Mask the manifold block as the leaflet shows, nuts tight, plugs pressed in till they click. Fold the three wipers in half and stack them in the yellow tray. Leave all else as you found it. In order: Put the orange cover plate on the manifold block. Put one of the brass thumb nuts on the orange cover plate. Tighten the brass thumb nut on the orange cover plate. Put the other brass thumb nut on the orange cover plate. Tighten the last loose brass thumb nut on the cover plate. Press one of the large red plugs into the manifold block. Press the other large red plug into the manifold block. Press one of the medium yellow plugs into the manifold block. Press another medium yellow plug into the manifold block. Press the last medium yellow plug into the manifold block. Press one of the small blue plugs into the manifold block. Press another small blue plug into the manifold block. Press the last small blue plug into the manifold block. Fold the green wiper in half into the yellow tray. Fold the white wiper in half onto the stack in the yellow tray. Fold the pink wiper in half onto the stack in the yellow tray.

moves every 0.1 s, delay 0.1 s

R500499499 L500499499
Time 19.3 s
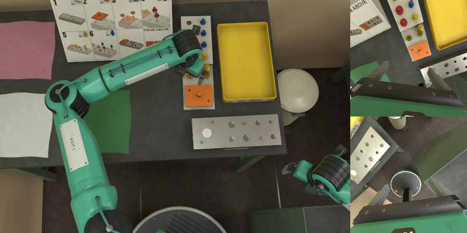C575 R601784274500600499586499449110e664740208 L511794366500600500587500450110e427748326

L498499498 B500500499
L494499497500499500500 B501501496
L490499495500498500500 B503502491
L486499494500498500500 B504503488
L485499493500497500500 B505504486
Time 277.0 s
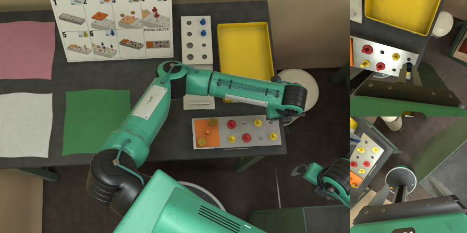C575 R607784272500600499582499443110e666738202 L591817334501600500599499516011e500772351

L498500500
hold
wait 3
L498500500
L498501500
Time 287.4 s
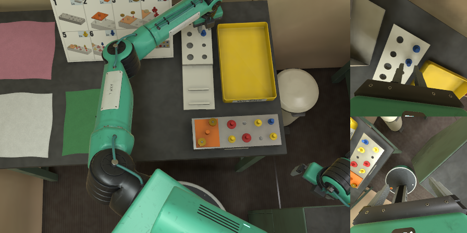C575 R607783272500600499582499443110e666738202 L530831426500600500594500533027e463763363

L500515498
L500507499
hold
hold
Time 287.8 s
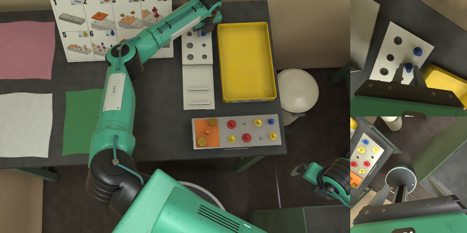C575 R607783272500600499582499443110e666738202 L531835426500600500594500533027e464765363

hold
hold
hold
L500498498
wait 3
L500499499500500500472
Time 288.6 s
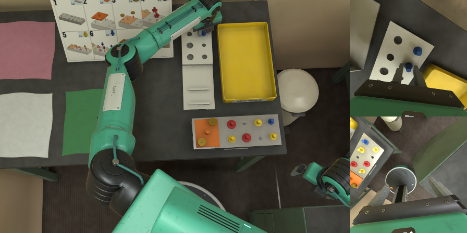C575 R607783272500600499582499443110e666738202 L531835426500600500594500533027e464765363

hold
hold
L499499499
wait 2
L499493499
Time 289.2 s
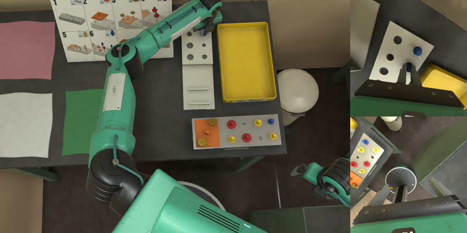C575 R607783272500600499582499443110e666738202 L531835426500600500594500533011e464765363

L499486499
L499476499e498489505
L500468497e497486507
L502461492499500500500e496486506
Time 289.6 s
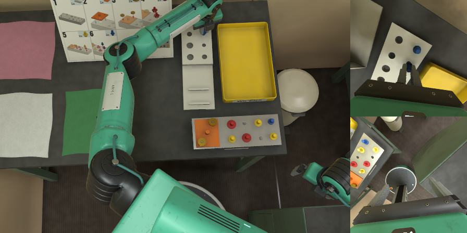C575 R607783272500600499582499443110e666738202 L531828426500600501594500533011e461761364

L506461484e495488504
L512472472
L517486462
L520496457
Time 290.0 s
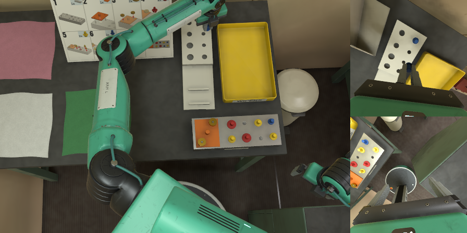C575 R607783272500600499582499443110e666738202 L535814417500600500594500533011e457759365

L520499456
L520499455499501500500
L520499456500502500500e507507498
L520500456500503500500e510505499
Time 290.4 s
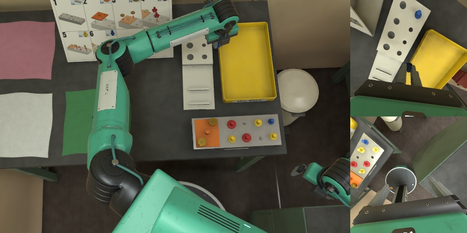C575 R607783272500600499582499443110e666738202 L544814398500600500595500533011e458762364

L521499456499503500500
L521499456499503500500
L520499457500503500500
L520499457500502500500
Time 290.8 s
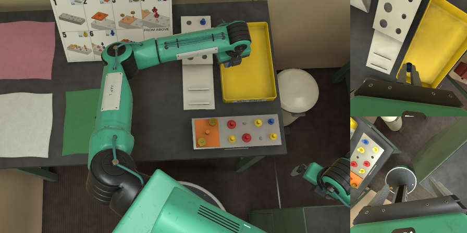C575 R607783272500600499582499443110e666738202 L554814379500600500596500528011e463765362

L520499456500502500500
L520499456500503500500e521506496
L520499456499503500500e522506496
L520498457499503500500e525508494
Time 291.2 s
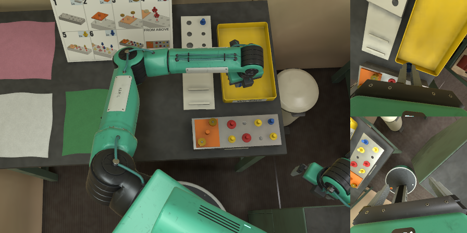C575 R607783272500600499582499443110e666738202 L563814360500600500597500525011e472769361

L520499457500503500500e526508493
L520499457
L520499457500502499500
L519499457500503499500
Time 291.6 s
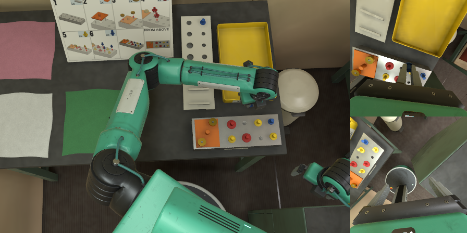C575 R607783272500600499582499443110e666738202 L572814341500600500598500521011e484773357

L519499458500503500500
L516501462499502500500
L512504468499502500500
L505506477e512504493
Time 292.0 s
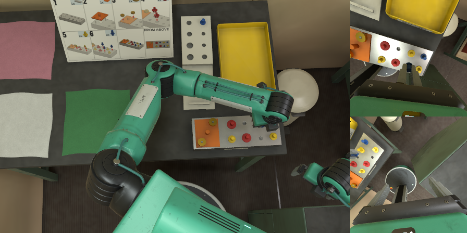C575 R607784272500600499582499443110e666738202 L580815324500600499598500517011e495776351

L501506487
L499503494
L498501498
hold
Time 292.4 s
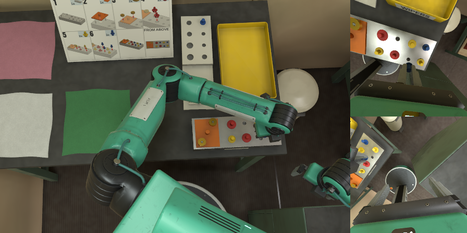C575 R607783272500600499582499443110e666738202 L581817318500600499599500517011e496777350

hold
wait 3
L498500501
hold
hold
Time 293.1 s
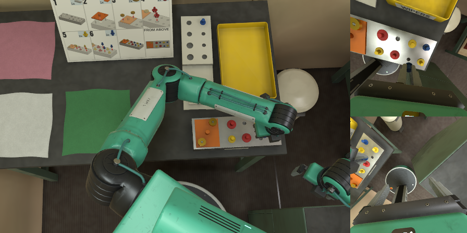C575 R607784272500600499582499443110e666738202 L581817319500600499599500517011e495777350

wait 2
L499500499501500500500
L499501499
L498502499
L498503500
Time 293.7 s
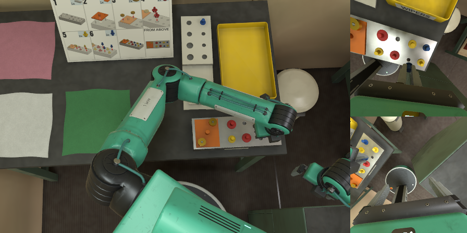C575 R607784272500600499582499443110e666738202 L581818319500600500599500517011e496777350

L499504500
L499504499
L499504498
L499505499
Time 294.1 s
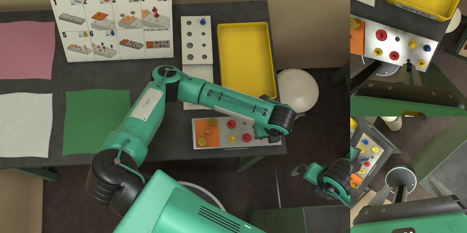C575 R607784272500600499582499443110e666738202 L581820318500600500599500517011e495778350

L498505499
L498505499
L498504499
L499504499
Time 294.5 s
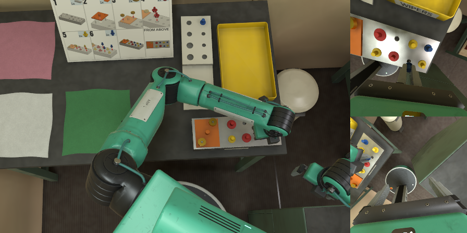C575 R607784272500600499582499443110e666738202 L581822318500600500599500517011e495779349

L499505499
L499505500501500499500
L499504500
L498504500
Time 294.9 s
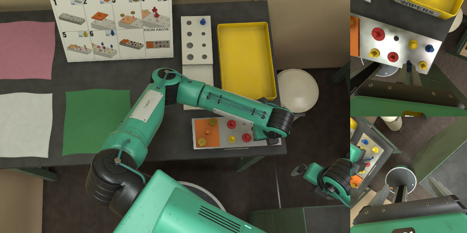C575 R607784272500600499582499443110e666738202 L581825318500600501599499517011e495780348

L498504500
L499505500
L499505500
L499504499
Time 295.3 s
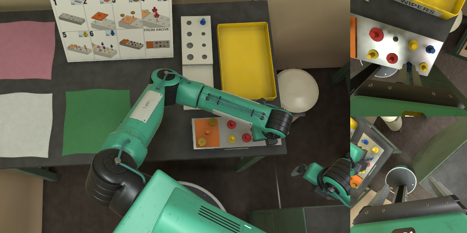C575 R607784272500600499582499443110e666738202 L581827318500600501599499517011e494781348

L499505499
L499506499
L499498500
hold
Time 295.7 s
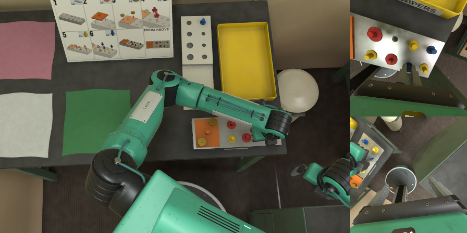C575 R607783272500600499582499443110e666738202 L581829318500600501599499517011e494782348

hold
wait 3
L499499499500500500500
L499500499
L499502499
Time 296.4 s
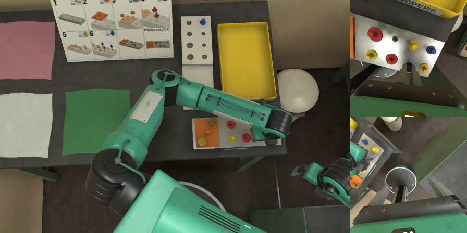C575 R607783272500600499582499443110e666738202 L581828318500600501599500517011e494781348

L499504499
hold
hold
L499503499
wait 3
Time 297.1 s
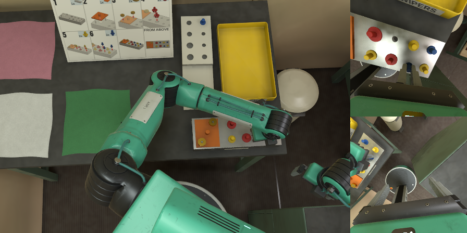C575 R607784272500600499582499443110e666738202 L581829318500600501599500517011e494782347

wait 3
L498502499
hold
L498503499
hold
L497503499
L497503500
hold
L498503501
L499503501
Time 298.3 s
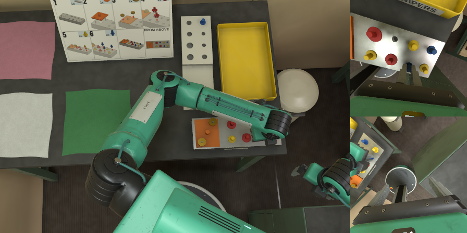C575 R607784272500600499582499443110e666738202 L581829318501600501599499517011e494782348

hold
L500502500
L500503500
hold
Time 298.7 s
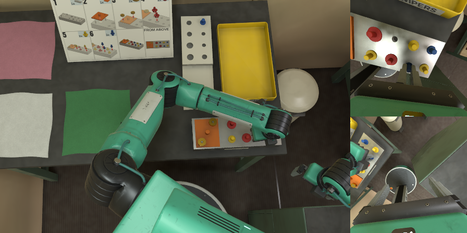C575 R607783272500600499582499443110e666738202 L581829318500600501599500517011e494782347

L500503499
L500502498
hold
L499503497
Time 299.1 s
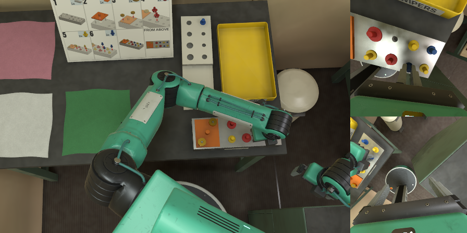C575 R607783272500600499582499443110e666738202 L581829318500600501599500517011e495782347

hold
L498502497
L497502496
L497503497
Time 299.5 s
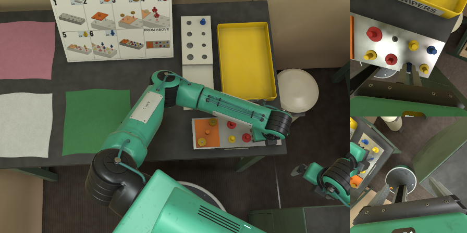C575 R607784272500600499582499443110e666738202 L581829318500600502599499517011e494782347

hold
L496503498
L495503498
L496503499
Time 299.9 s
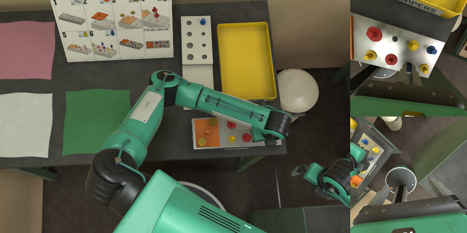C575 R607784272500600499582499443110e666738202 L581829318501600502599498517011e493782348

L496503500
L496503501
hold
L497503502
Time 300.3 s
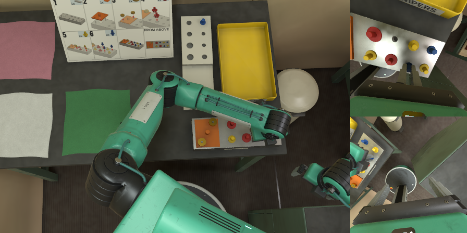C575 R607783272500600499582499443110e666738202 L581829318501600501599498516011e493782348

L497503503
L498504503
L499503503
L500503503
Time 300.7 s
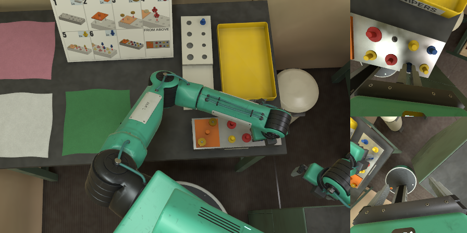C575 R607783271500600499582499443110e666738202 L581829318500600500599500516011e494782347

hold
L501503503
L502503503
L502503502
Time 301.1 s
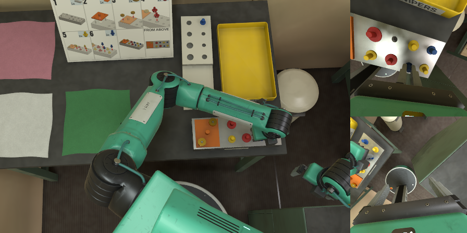C575 R607783272500600499582499443110e666738202 L581829318499600500599501516011e495782347

L502503501
L501502500
L500502499
L499502499
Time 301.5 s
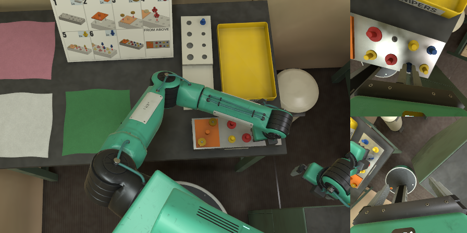C575 R607784272500600499582499443110e666738202 L581829318499600501599501517011e495782347

L498502498500499499500
L497502498
L496503498
L496503499
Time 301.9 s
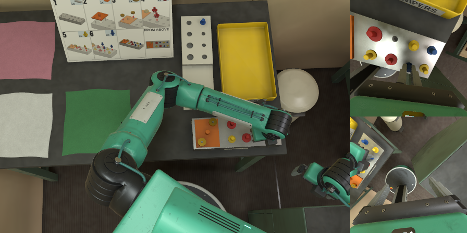C575 R607784272500600499582499443110e666738202 L581829318501600501598499518011e494782347

L497502498
hold
L496503497
L496503496
hold
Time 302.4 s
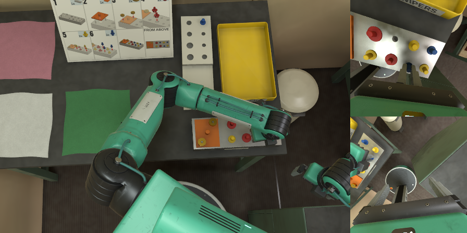C575 R607784272500600499582499443110e666738202 L581829318501600502598499518011e494783347

L495503495
L494503495
L493503495
L495504497499501501500
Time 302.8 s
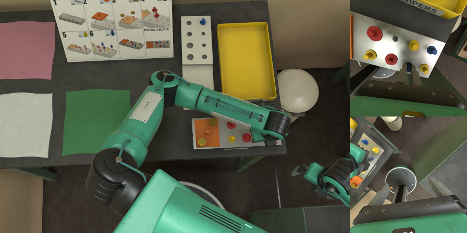C575 R607784272500600499582499443110e666738202 L581829318502600502598498518012e493783347

L497504499500501500500
L498505500501500499500
L498506500501500499500
L498506500501500499500
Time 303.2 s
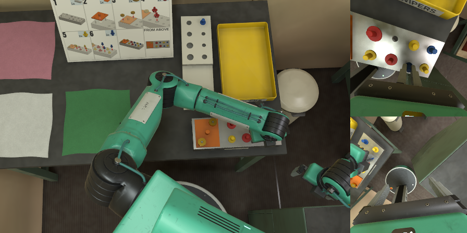C575 R607783271500600499582499443110e666738202 L581829318504600504598495517011e492783347

L498507501
L499508501
L499508501
L499508501501500500500
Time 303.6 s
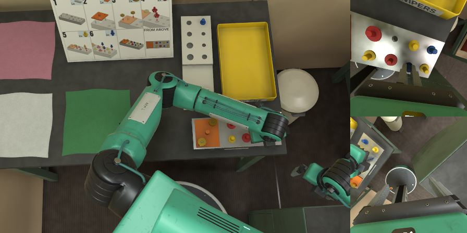C575 R607783272500600499582499443110e666738202 L581830318504600504598495517011e492783347

L498507500
hold
L498508500500500500500
L499499500
hold
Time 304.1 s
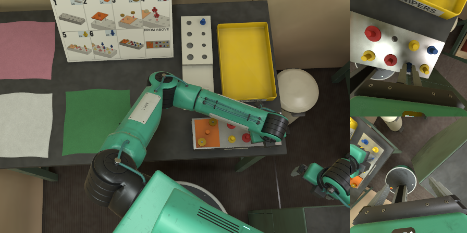C575 R607783272500600499582499443110e666738202 L581830318504600505598495517011e492783347

hold
hold
hold
hold
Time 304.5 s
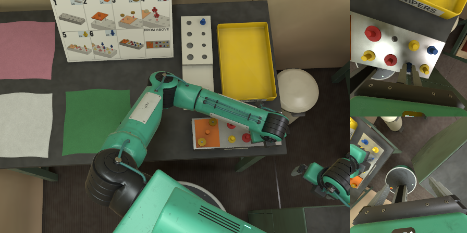C575 R607783272500600499582499443110e666738202 L581830318504600504598495517011e492783347

hold
hold
hold
hold
hold
L499498500
hold
L499497500
hold
hold
L499499500500500500500
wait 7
L499499500500500500516
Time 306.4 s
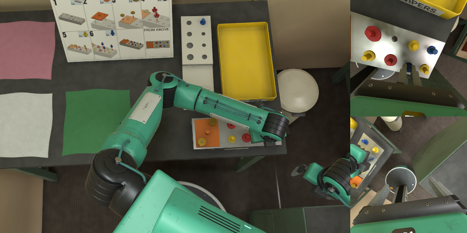C575 R607783272500600499582499443110e666738202 L581830318504600504598496517011e493783347

hold
hold
hold
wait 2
L498493499
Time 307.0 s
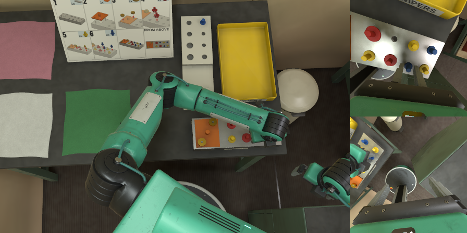C575 R607784272500600499582499443110e666738202 L581830318504600504598496517027e493783347

L498485499
L498476500499500501500
L496470504497500502500
L491474517
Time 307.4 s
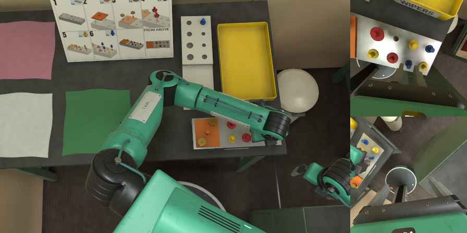C575 R607783272500600499582499443110e666738202 L581822318503600503598497517027e494780349

L485482530498498501500
L482490539499497501500e478488515
L481497543e475488514
L481501543500498500500e475491511
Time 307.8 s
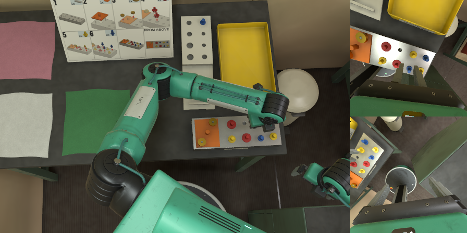C575 R607784272500600499582499443110e666738202 L575816332501600501598499520027e484775355

L482501542500498500500
L482500543500498500500
L482500543500498500500
L481501543500497500500
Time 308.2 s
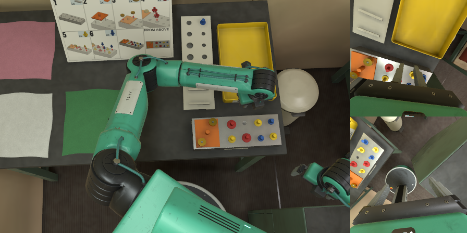C575 R607783272500600499582499443110e666738202 L567816351501600500597499523027e474772359

L481500543
L481500543501498500500
L482501542501498500500e486490506
L482501542500498500500e488489506
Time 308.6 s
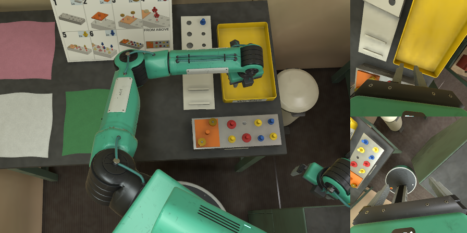C575 R607783272500600499582499443110e666738202 L559817371501600500597499526027e466769361

L481500543500497500500
L481499543
L482500543501498499500
L482501542501498499500
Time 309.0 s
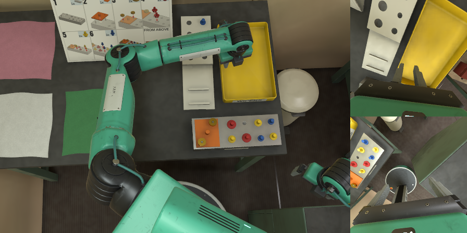C575 R607783272500600499582499443110e666738202 L551817390501600500596499529027e462765363

L481500542500498500500
L482500543500497500500
L482500543
L481500542501499500500
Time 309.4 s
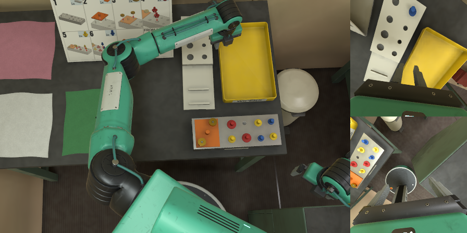C575 R607783272500600499582499443110e666738202 L544818409501600500595499533027e462762364

L481500541e510489504
L480500541e513487505
L480502541
L483511536
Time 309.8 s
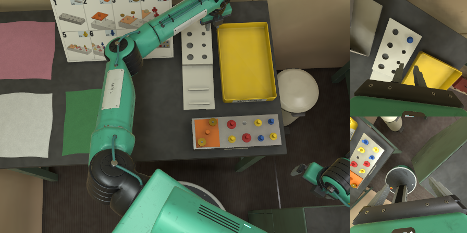C575 R607783272500600499582499443110e666738202 L535818428501600500594499533027e466758365

L486521529
L492529516
L498531505
L500524499
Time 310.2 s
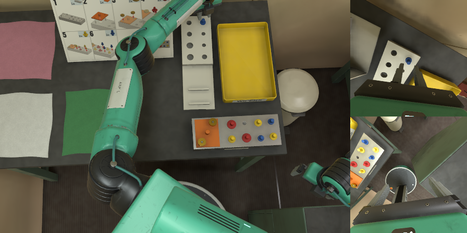C575 R607783272500600499582499443110e666738202 L530829439501600500594499533027e475759364

L500514498
L499507498
hold
hold
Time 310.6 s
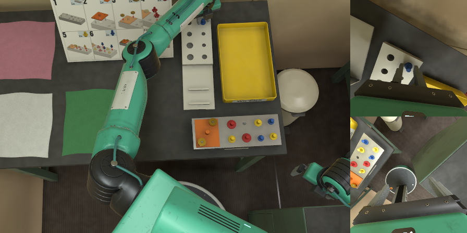C575 R607783272500600499582499443110e666738202 L530835439501600501594499533027e477761363

hold
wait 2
L500498497
hold
hold
